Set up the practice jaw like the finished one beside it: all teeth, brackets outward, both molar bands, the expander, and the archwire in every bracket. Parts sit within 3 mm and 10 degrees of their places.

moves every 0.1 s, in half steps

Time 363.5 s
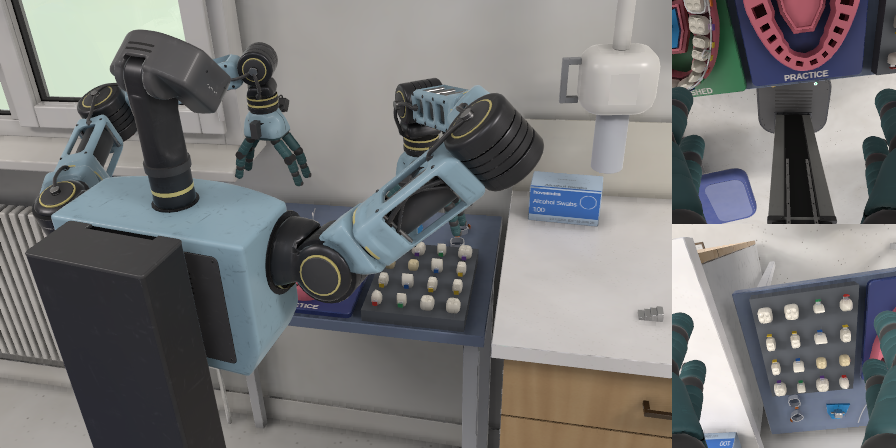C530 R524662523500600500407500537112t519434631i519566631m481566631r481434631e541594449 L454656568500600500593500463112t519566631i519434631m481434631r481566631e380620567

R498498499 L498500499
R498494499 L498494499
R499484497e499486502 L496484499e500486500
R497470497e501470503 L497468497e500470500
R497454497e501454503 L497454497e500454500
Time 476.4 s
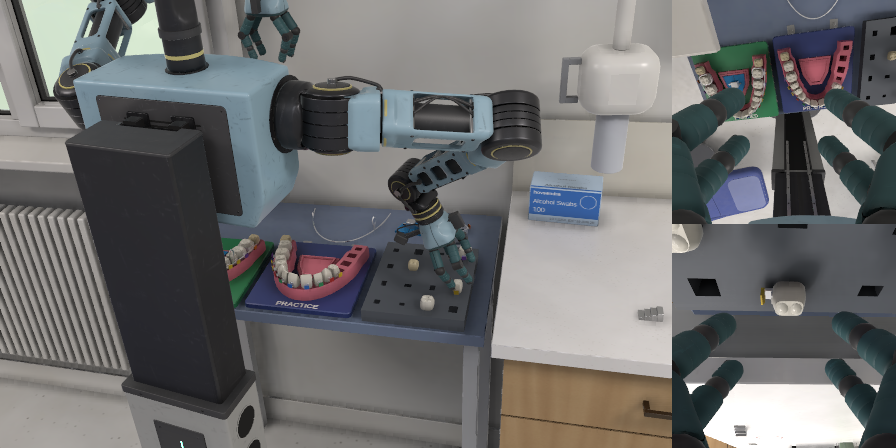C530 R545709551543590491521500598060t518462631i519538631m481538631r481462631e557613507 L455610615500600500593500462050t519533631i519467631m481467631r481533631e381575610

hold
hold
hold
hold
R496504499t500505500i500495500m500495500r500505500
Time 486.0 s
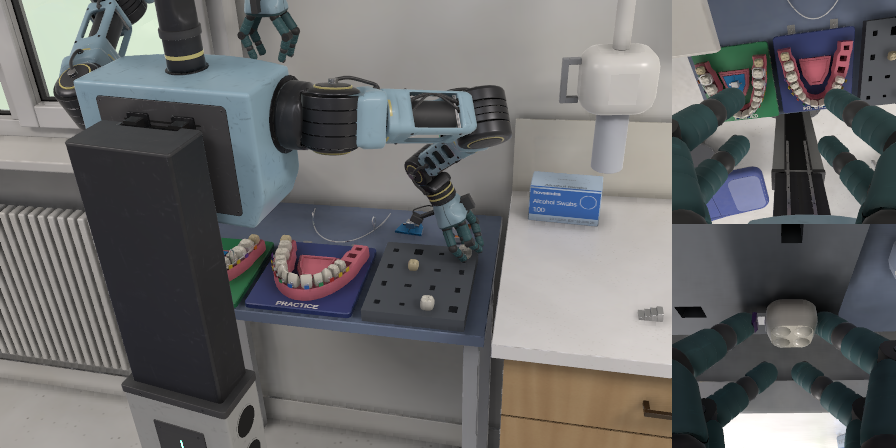C530 R555716582543590489525500597034t519475630i519526631m481510626r481490626e550619531 L455610615500600500593500462050t519533631i519467631m481467631r481533631e381576610

R492448499500496500500t500511498i500483496m500497500r500503500
R475428497500486500500t500507499i500489497m500507503r500492503
R450424496500472500500t500508499i500488497m500507503r500493503
R415436494500452500500t500509498i500485496m500503501r500497501
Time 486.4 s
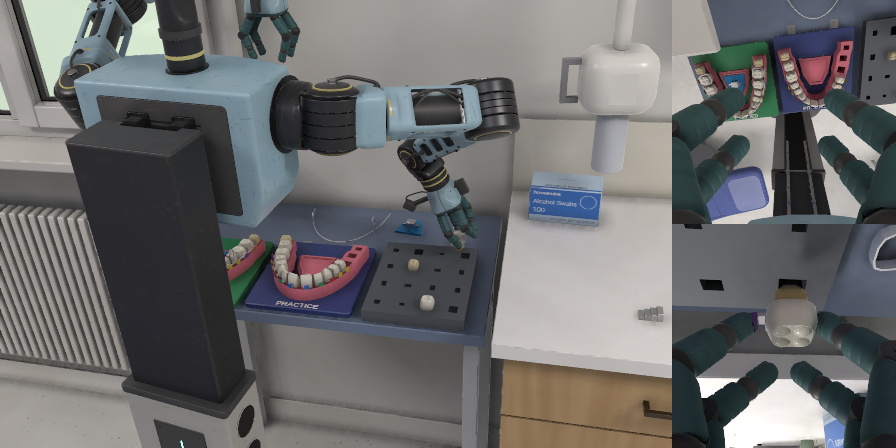C530 R550706583543590494515499599035t519475631i519526631m481513628r481487628e552615528 L455610615500600500593500462050t519533631i519467631m481467631r481533631e381575610

R378460495498432499500t500511497i500483495m500498499r500502499
R350480495498416499500t500513496i500481494m500495498r500505498
R332492492498406499500t500514496i500478493m500493497r500507497
R324496491500402500500t500515496i500476492m500493497r500507497
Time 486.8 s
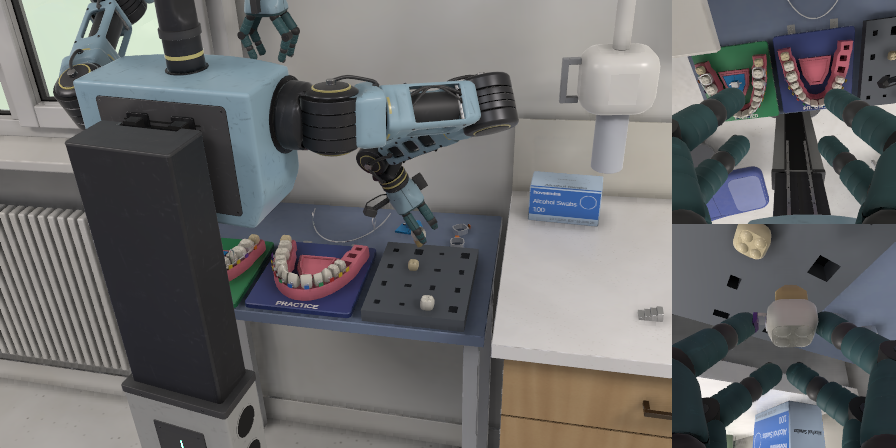C530 R526702582542589514468500595034t519476631i519526631m481508626r481492626e552613530 L455610615500600500593500462050t519533631i519467631m481467631r481533631e381576610

R320498490500400500500r500505498
R326502490499402502500m500497499
R340508489499410502500
R367516490499426502500
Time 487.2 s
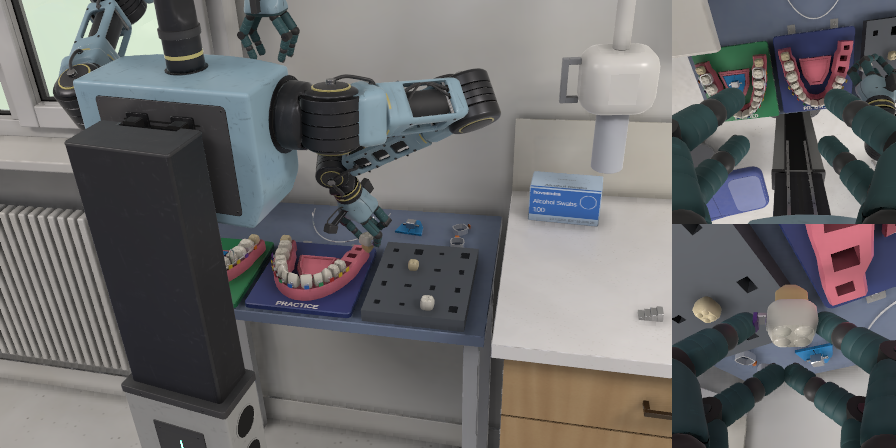C530 R498703582529590534424500565034t519476631i519526631m481507626r481493625e546615540 L455610615500600500593500462050t519533631i519467631m481467631r481533631e381575610

R403524491499446502500
R440524495499468502500
R470518495499484502500
Rt500510498i501483495m500504502r500496502
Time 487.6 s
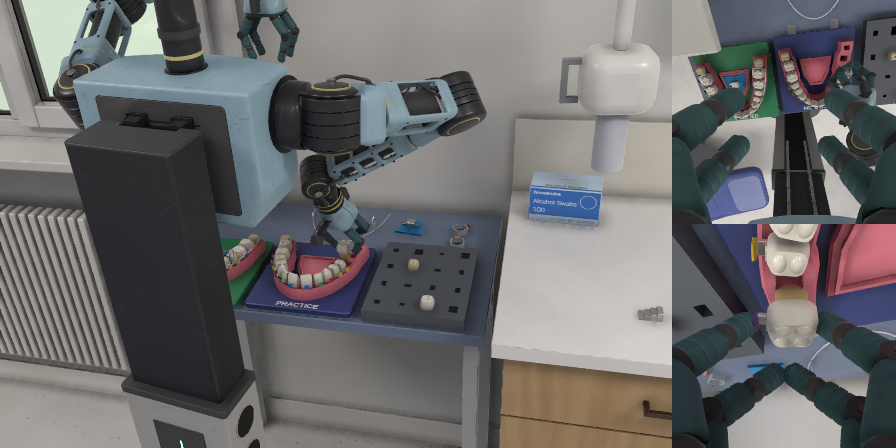C530 R488706581522590538413500549034t519476631i519526631m481507626r481493625e541618546 L454610615500600500593500462050t519533631i519467631m481467631r481533631e381575610

Rt500506498i501488497m500509503r500491503
Ri501488497r500492503
Rt500507498i501488497m500506502
Ri501488497
hold
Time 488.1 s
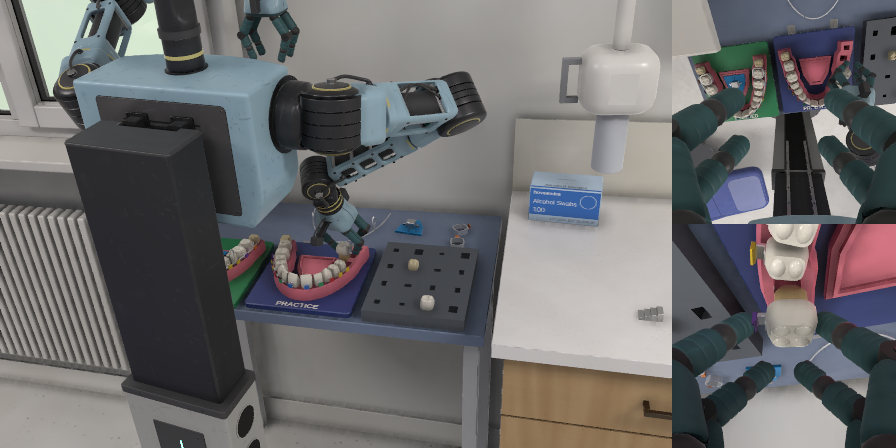C530 R488706581521590538413500549035t519475631i519526631m481515629r481485628e541618546 L455610615500600500593500462050t519533631i519467631m481467631r481533631e381576610

hold
R501502498502498501500
R501506498
R501516498502498501500
R499524497
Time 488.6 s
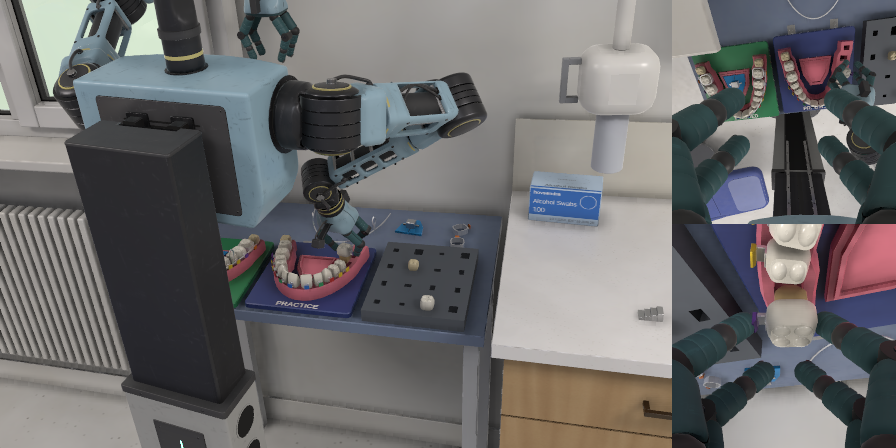C530 R488708581521590539412499548035t519475631i519526631m481515629r481485628e541619546 L455610615500600500593500462050t519533631i519467631m481467631r481533631e381576610

R499532497
R499532497
R499526497
R499516497
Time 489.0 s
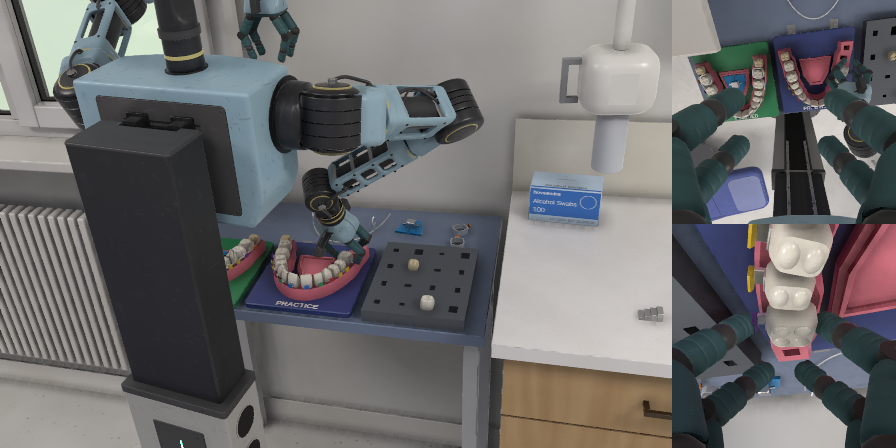C530 R488713581521590539412499548035t519475631i519526631m481515629r481485628e540622546 L455610615500600500593500462050t519533631i519467631m481467631r481533631e381576610

R499508497
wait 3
R499500497t500506499i501491498
R499502497t500502500i500497500
Rt500499500i500501500m500501500r500499500
R498496499t500497500i500503500m500503500r500497500
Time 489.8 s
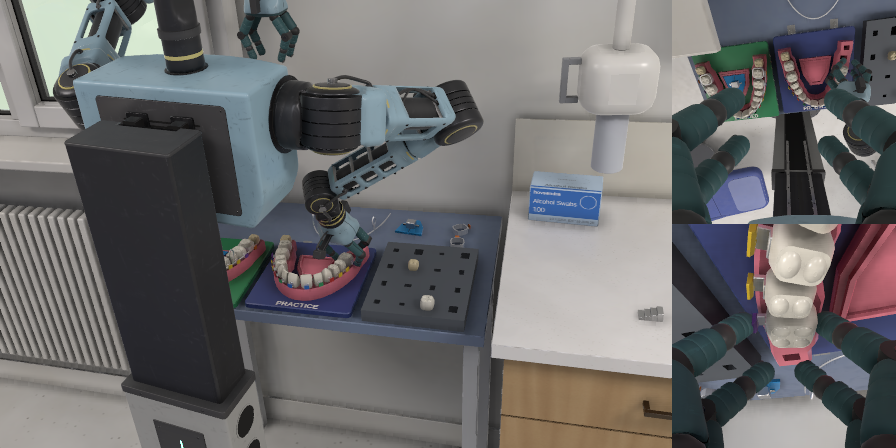C530 R488714581520590539412499548037t519474631i519527631m481515629r481485628e539622546 L455610615500600500593500462050t519533631i519467631m481467631r481533631e381575610

R498482499t500495500i500505500m500506501r500494501
R501464498501502498500t500488500i500511500m500517502r500483502
R505450493503512499500t500491500i500507500m500517502r500483502
R511444489503528499500t500495500r500486501
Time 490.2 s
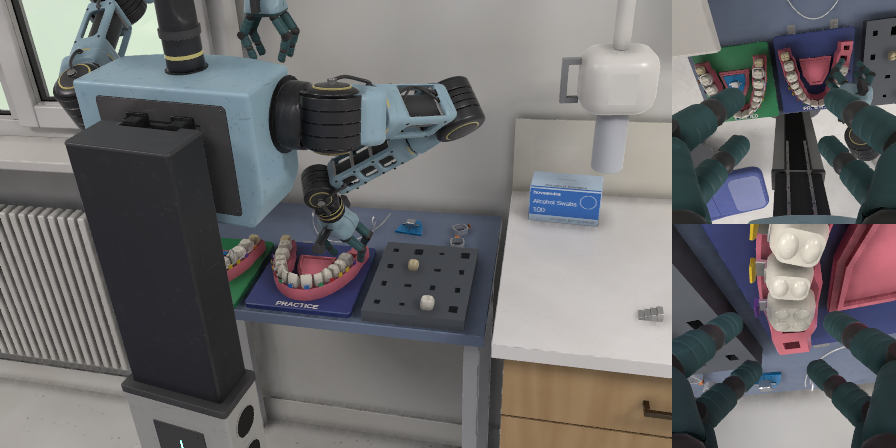C530 R489709581522589539413499550054t519464631i519535631m481527630r481473630e540620546 L455610615500600500593500462050t519533631i519467631m481467631r481533631e381576610

R521456478503556499500m500508501r500492501
R529474468501584498500m500504500
R537490458501608496500
R542496452501626496500r500498500
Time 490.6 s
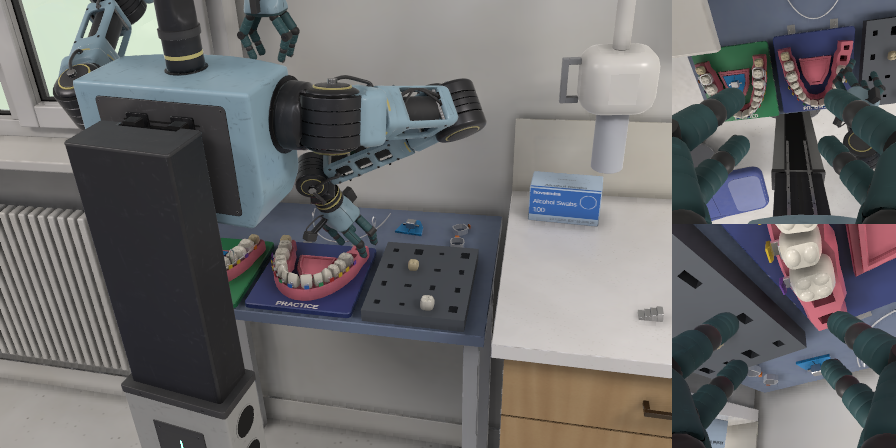C530 R493704576536589528440499580056t519464631i519536631m481535631r481466631e541622545 L455610615500600500593500462050t519533631i519467631m481467631r481533631e381576610

R543498448502634494500
R544498446500638494500
R542500445498640493500
R540500445498640495500
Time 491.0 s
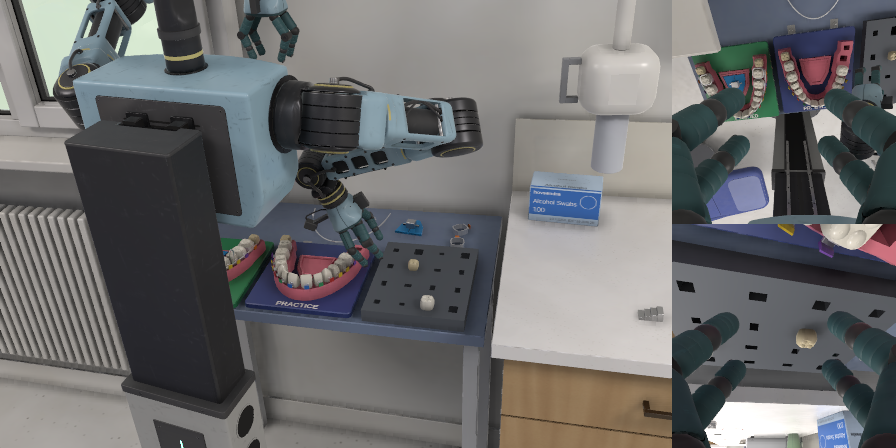C530 R501704567547588494513499599056t519464631i519536631m481535631r481464631e540629542 L454610615500600500593500462050t519533631i519467631m481467631r481533631e381576610

R538498446498640495500
R537498448498640495500
R536498450495640496500
R533500453495640496500
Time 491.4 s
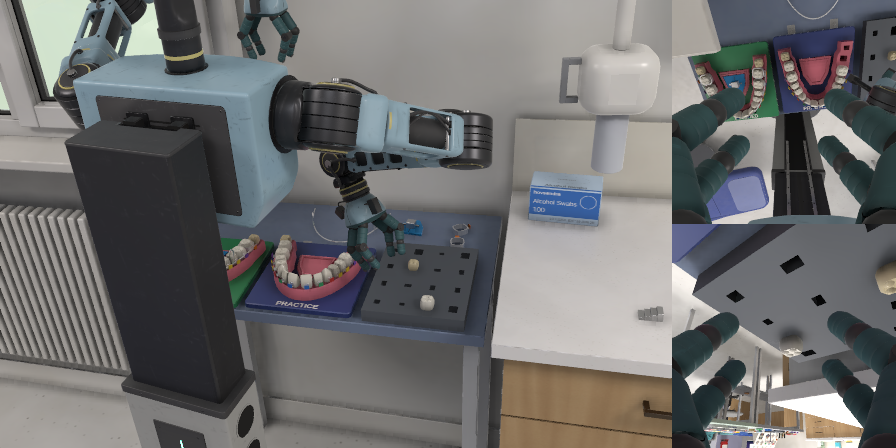C530 R507704558529587460581500559056t519464631i519536631m481535631r481464631e545631532 L455610615500600500593500462050t519533631i519467631m481467631r481533631e381576610

R534500455494640498500
R533498457496640499500
R533498459496640499500
R534498460496640500500
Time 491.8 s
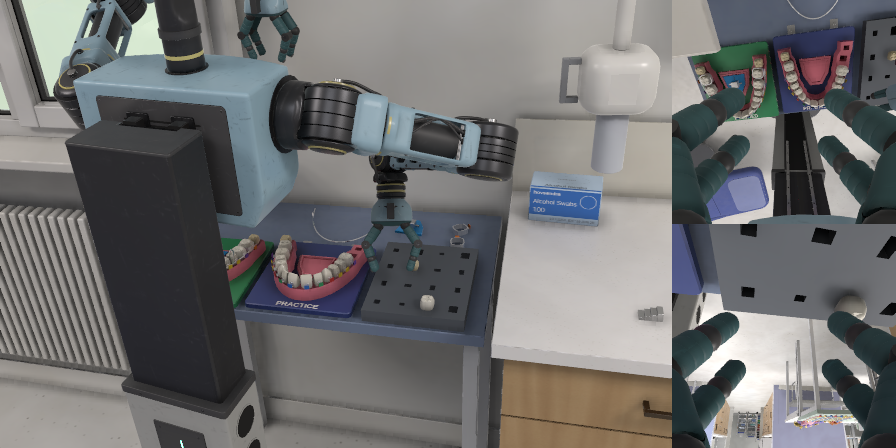C530 R511704550491585449599500483056t519464631i519536631m481535631r481464631e552629517 L455610615500600500593500462050t519533631i519467631m481467631r481533631e381576610

R536498462496640500500
R537500465497640503500
R539506465497640503500
R538512467499638504500
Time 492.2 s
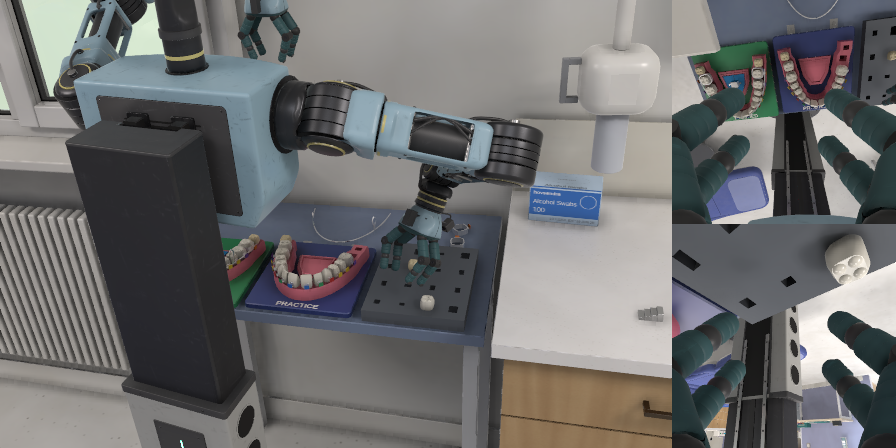C530 R516704545455584469556500417056t519464631i519536631m481535631r481464631e556620496 L455610615500600500593500462050t519533631i519467631m481467631r481533631e381576610

R537518469499630504500
R536520473499618502500
R530518477499592502500
R521516484500564500500
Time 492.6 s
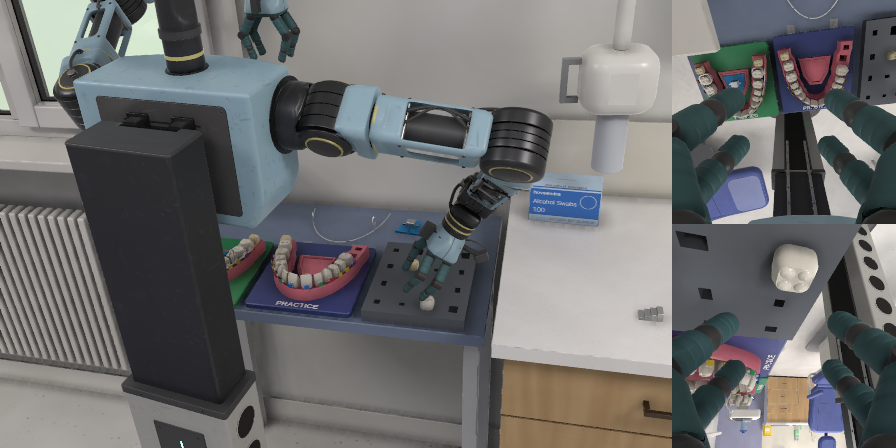C530 R522707541444583505491500400056t519464631i519536631m481535631r481464631e554610482 L455610615500600500593500462050t519533631i519467631m481467631r481533631e381576610

R511510489500536500500
hold
hold
hold
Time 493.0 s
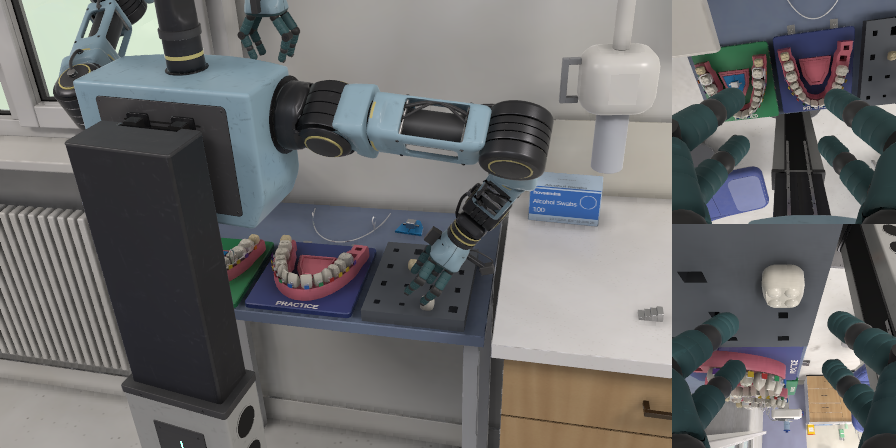C530 R524709540445583513476500403056t519464631i519536631m481535631r481464631e554608480 L455610615500600500593500462050t519533631i519467631m481467631r481533631e381576610

hold
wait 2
R497504501t500505500i500495499m500495500r500505500
R497512501501500498500
R496528499t500505500i500495500m500495500r500505500
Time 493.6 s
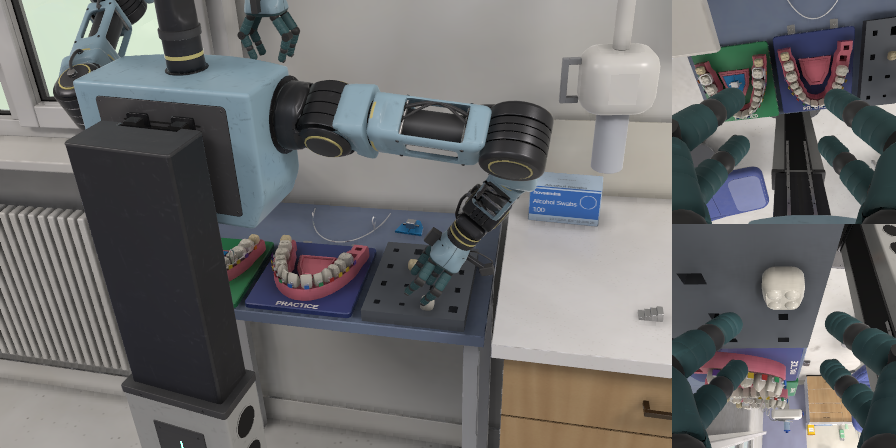C530 R524710541445583513476500403050t519467631i519533631m481533631r481467631e554608481 L455610615500600500593500462050t519533631i519467631m481467631r481533631e381576610

R496538499501502498500t500505500i500495500m500495500r500505500
R496536499t500505500i500495500m500495500r500505500
R498528499t500505500i500495500m500495500r500505500
R498516499501500498500t500505500i500495500m500495500r500505500
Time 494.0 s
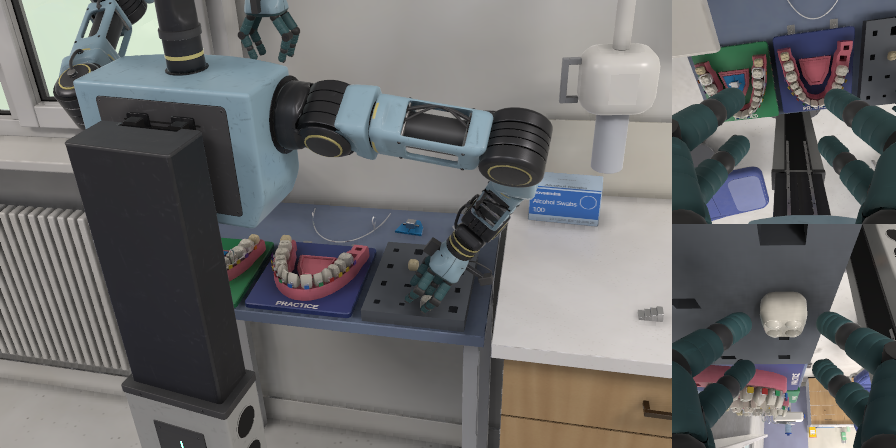C530 R524715540446583514475500403039t519473631i519528631m481528631r481472631e554612483 L455610615500600500593500462050t519533631i519467631m481467631r481533631e381576610

Rt500505500i500495500m500495500r500505500
Rt500505500i500495500m500495500r500505500
Rt500505500i500495500m500495500r500505500
Rt500505500i500495500m500495500r500505500
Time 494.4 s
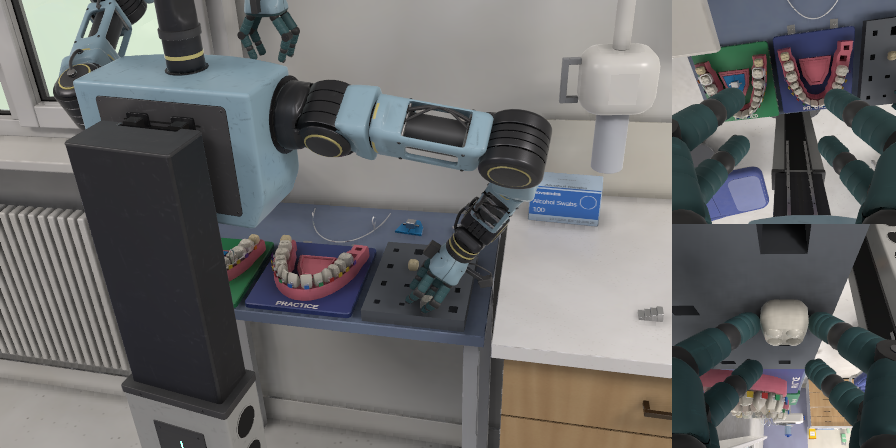C530 R524716541446583514475500403028t519478631i519523631m481522631r481477631e554612483 L455610615500600500593500462050t519533631i519467631m481467631r481533631e381576610

Rt500505500i500495500m500495500r500505500
Rt500499500i500501500m500495500r500505500
Rt500499500m500495500r500505500
Rm500495500r500505500
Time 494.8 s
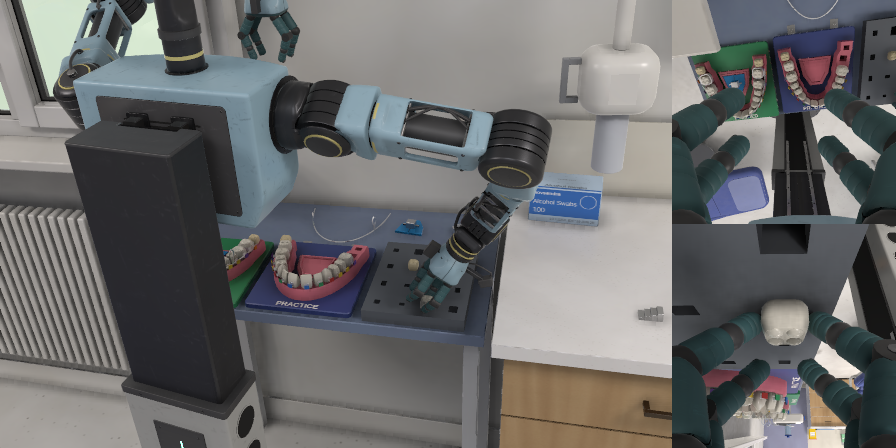C530 R524716541446583514475500403028t519479631i519522631m481517631r481483631e554612483 L455610615500600500593500462050t519533631i519467631m481467631r481533631e381576610

R498494499t500504499i500495499m500497499r500503499
R496476500t500509497i500487496m500491496r500510496
R492448503500496500500t500514495i500480493m500485493r500515493
R481428516500484500500t500508498i500487496m500493497r500507497
